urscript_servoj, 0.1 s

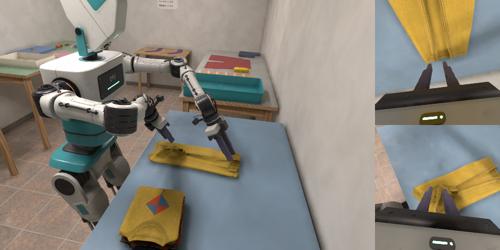R joints 95 20 -107 126 55 -57 63, 364 65 82, 30 44 -85, 83 -56 1, 34. L joints 91 10 -105 70 68 -57 -119, 661 8 76, 53 -9 -84, 18 98 0, 36. Torso joints 357. Base. Camera 639 -863 691, -17 86 -49, 98 21 3
servoj([1.6653, 0.3519, -1.8759, 2.2042, 0.9652, -0.9875, 1.0948]) # right
rq_move(188) # right
servoj([1.5966, 0.1660, -1.8398, 1.2193, 1.1867, -1.0007, -2.0791]) # left
rq_move(183) # left
set_torso([0.357])
set_base([0.000, 0.000, 0.0000])

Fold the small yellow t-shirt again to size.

servoj([1.6750, 0.3561, -1.8783, 2.2039, 0.9863, -0.9790, 1.0664]) # right
servoj([1.6033, 0.1885, -1.8329, 1.2530, 1.1937, -1.0172, -2.0522]) # left
set_base([0.000, 0.000, -0.0001])
